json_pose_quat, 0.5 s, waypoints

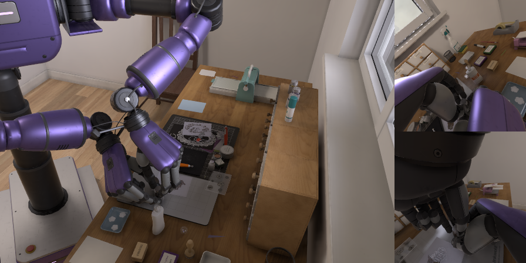R 645 409 783, 36 64 -68, 85 -52 -3, 11, tips 27 55 218, 28 106 220, 12 79 109, -18 76 97, -39 74 88. L 646 417 823, -2 2 -100, -89 -46 1, 17, tips 28 -58 218, 42 -105 220, 11 -99 219, -17 -71 105, -38 -71 95. Camera 1391 147 1684, -69 39 -61, 47 88 4
{"right": {"position": [0.645, 0.409, 0.783], "rotation": [0.209, -0.803, -0.443, -0.340], "gripper": 0.011, "thumb": [0.027, 0.055, 0.218], "index": [0.028, 0.106, 0.220], "middle": [0.012, 0.079, 0.109], "ring": [-0.018, 0.076, 0.097], "little": [-0.039, 0.074, 0.088]}, "left": {"position": [0.646, 0.417, 0.823], "rotation": [0.003, -0.855, 0.519, 0.012], "gripper": 0.017, "thumb": [0.028, -0.058, 0.218], "index": [0.042, -0.105, 0.220], "middle": [0.011, -0.099, 0.219], "ring": [-0.017, -0.071, 0.105], "little": [-0.038, -0.071, 0.095]}}

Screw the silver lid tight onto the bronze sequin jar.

{"right": {"position": [0.646, 0.409, 0.782], "rotation": [0.209, -0.802, -0.444, -0.339], "gripper": 0.000, "thumb": [0.029, 0.086, 0.208], "index": [0.032, 0.074, 0.208], "ring": [-0.018, 0.075, 0.097], "little": [-0.038, 0.074, 0.088]}, "left": {"position": [0.645, 0.417, 0.824], "rotation": [-0.001, -0.856, 0.516, 0.004], "gripper": 0.026, "thumb": [0.027, -0.054, 0.218], "index": [0.042, -0.109, 0.219], "middle": [0.011, -0.103, 0.219], "ring": [-0.017, -0.071, 0.108], "little": [-0.037, -0.070, 0.098]}}
